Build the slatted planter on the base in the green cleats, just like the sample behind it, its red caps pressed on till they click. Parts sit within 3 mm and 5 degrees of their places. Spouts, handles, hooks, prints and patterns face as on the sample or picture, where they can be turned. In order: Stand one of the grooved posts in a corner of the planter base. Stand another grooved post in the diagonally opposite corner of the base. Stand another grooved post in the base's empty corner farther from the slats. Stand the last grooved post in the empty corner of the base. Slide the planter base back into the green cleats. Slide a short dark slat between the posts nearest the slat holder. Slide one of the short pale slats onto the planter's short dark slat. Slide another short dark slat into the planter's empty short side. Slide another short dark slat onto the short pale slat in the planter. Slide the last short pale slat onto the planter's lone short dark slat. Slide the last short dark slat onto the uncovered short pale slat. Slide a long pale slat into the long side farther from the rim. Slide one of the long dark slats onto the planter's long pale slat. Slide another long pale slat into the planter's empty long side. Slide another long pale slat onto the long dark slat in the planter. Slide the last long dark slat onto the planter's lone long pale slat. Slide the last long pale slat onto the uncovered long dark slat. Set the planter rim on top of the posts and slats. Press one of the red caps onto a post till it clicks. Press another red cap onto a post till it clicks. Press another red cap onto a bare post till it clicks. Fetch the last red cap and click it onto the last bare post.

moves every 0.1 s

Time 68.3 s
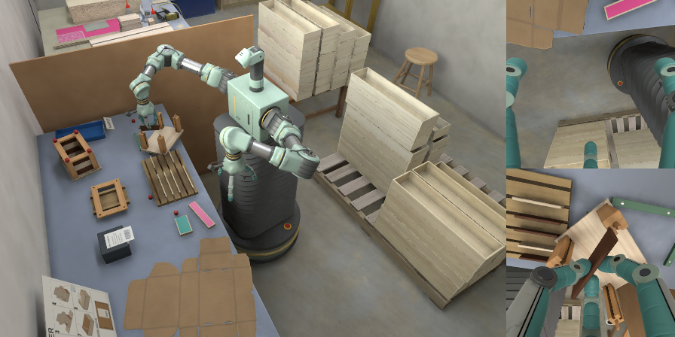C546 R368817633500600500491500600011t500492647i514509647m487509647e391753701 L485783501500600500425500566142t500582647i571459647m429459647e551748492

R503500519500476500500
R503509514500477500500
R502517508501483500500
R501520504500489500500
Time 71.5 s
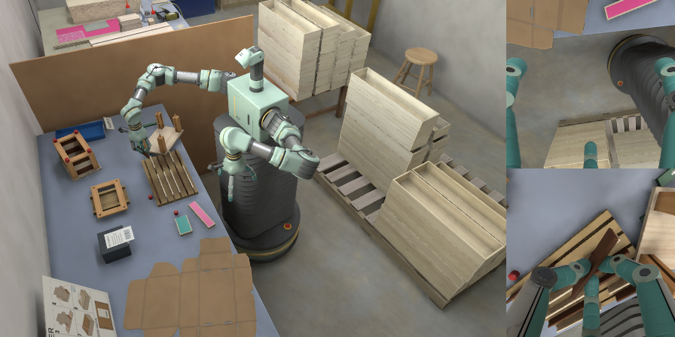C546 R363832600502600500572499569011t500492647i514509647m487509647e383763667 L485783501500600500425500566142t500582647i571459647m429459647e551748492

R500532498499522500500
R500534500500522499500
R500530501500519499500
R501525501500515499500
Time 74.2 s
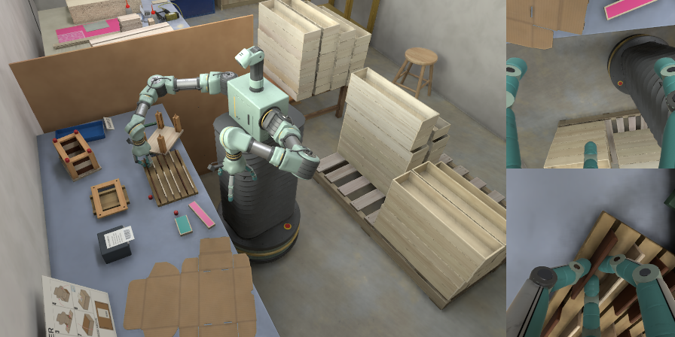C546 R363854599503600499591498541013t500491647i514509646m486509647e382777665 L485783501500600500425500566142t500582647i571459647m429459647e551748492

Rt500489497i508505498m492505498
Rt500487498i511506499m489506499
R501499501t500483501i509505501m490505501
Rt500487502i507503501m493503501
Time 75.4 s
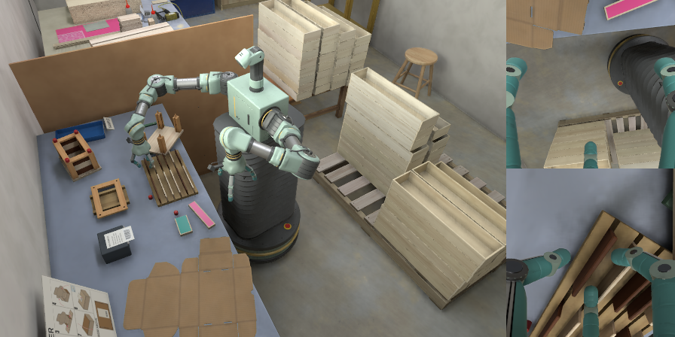C546 R363853599503600499591498541052t500466646i529517647m471517646e382776665 L485783501500600500425500566142t500582647i571459647m429459647e551748492

R501448502500507500500
R503439508500511500500
R507438516500513500500
R513445530500515499500
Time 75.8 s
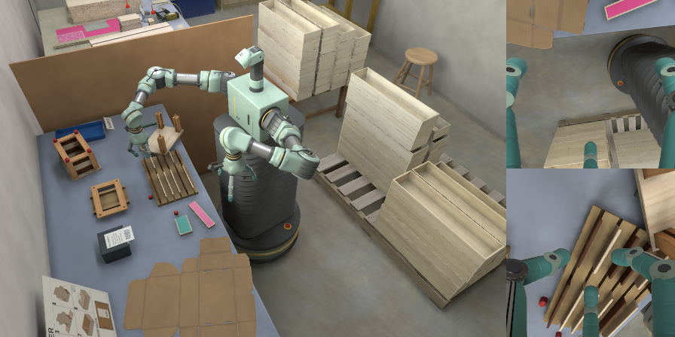C546 R363835600502600499594498533052t500466646i529517647m471517646e383765669 L485783501500600500425500566142t500582647i571459647m429459647e551748492

R518456543500515499500
R522470554500515499500
R524481560500514499500
R526488562500513499500
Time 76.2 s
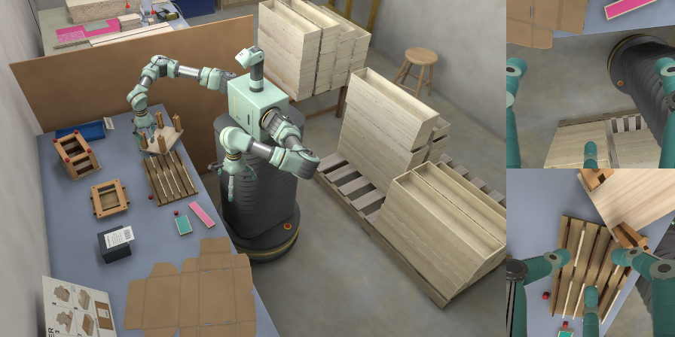C546 R371821617502600498599498514052t500466646i529517647m471517646e385759687 L485783501500600500425500566142t500582647i571459647m429459647e551748492

R526491563500512499500
R526492563501512499500
R526491562501512499500
R526491562501513499500
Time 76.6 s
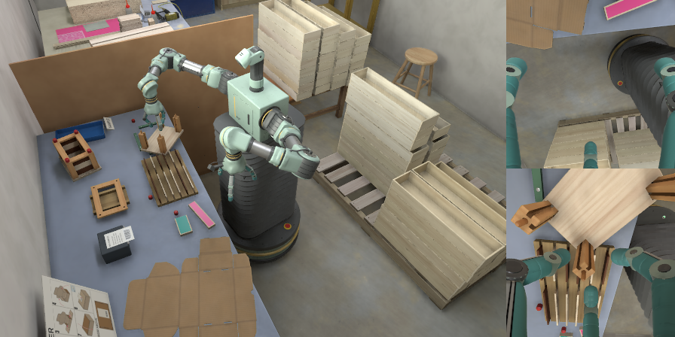C546 R379818635503600498600497501052t500466646i529517647m471517646e393761708 L485783501500600500425500566142t500582647i571459647m429459647e551748492

R526491562501513500500
R526492562500513500500
R526494560500513499500
R523503553500513499500
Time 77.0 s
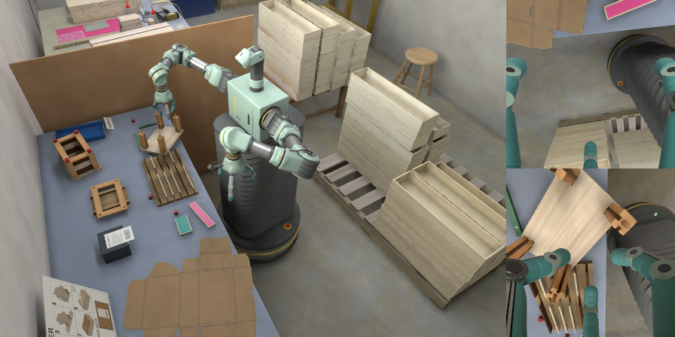C546 R389815659502600497599497483052t500466646i529517647m471517646e406767728 L485783501500600500425500566142t500582647i571459647m429459647e550748492

R520514543501513499500
R513521527501511499500
R508522513501508499500
R503517504
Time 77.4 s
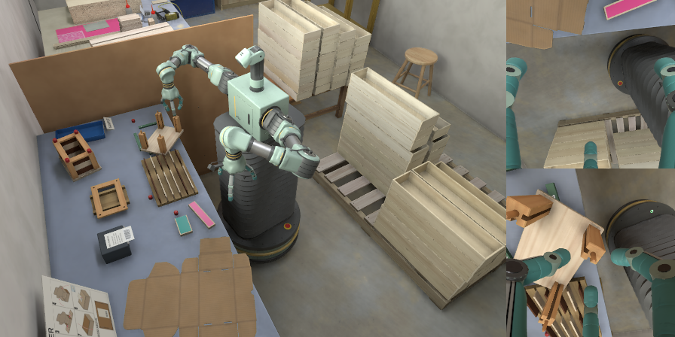C546 R395820670503600497596496471052t500466646i529517647m471517646e415773738 L485783501500600500425500566142t500582647i571459647m429459647e550748492

R502512500
R501507500
hold
hold
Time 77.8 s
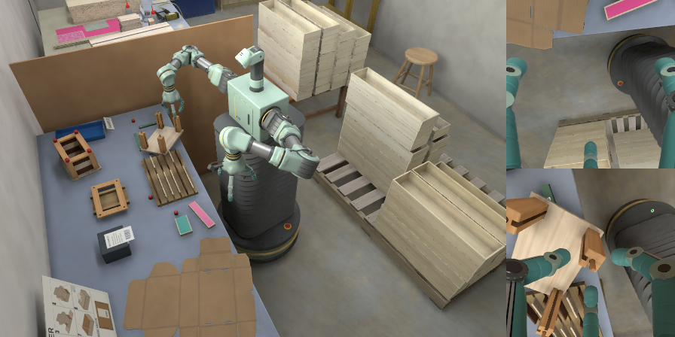C546 R395825670503600497595496469052t500466646i529517647m471517646e416774738 L485783501500600500425500566142t500582647i571459647m429459647e550748492

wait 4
R501498500
hold
hold
R502504499500500501500
R503511499500500502500
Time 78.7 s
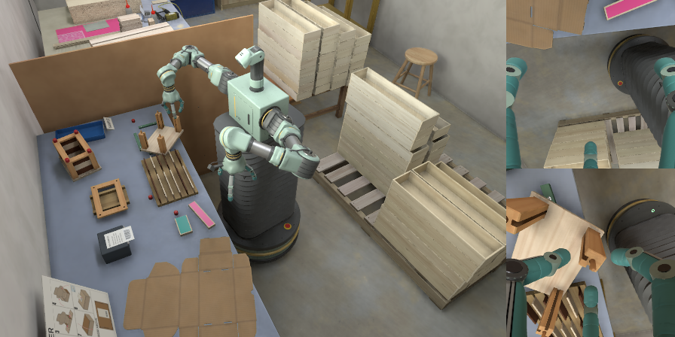C546 R395825670503600497595496469052t500466646i529517647m471517646e416774738 L485783501500600500425500566142t500582647i571459647m429459647e550748492

R504521499
R503528500
R502533500
R502533500
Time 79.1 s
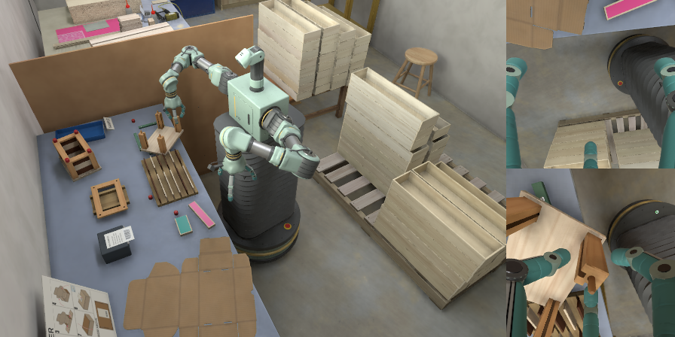C546 R396835670502600498595497469052t500466646i529517647m471517647e416775738 L485783501500600500425500566142t500582647i571459647m429459647e550748492

R501528499
R501520499
R501511500
hold
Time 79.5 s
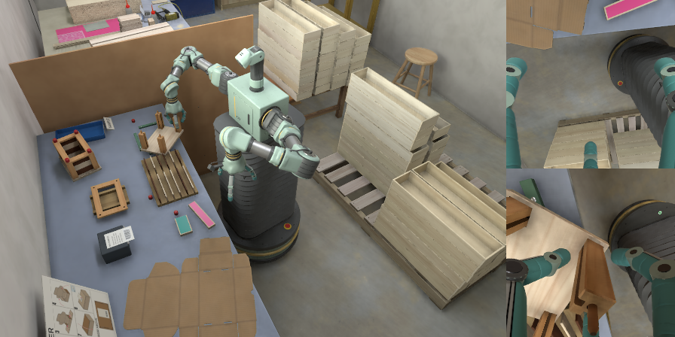C546 R396842669502600497595497469052t500466646i529517647m471517646e415776738 L485783501500600500425500566142t500582647i571459647m429459647e550748492

hold
hold
Rt500510500i492495500m509494500
Rt500515501i489493500m511493500
Rt500516501
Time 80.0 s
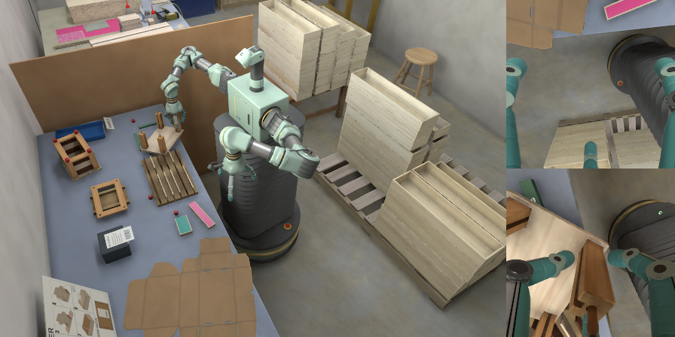C546 R396843669502600497595498469038t500474647i524514647m477514647e416776738 L485783501500600500425500566142t500582647i571459647m429459647e550748492

Rt500510500
Ri495497499m504498499
Rt500507498i493496498m506497499
Rt500510497i491495497m508495498
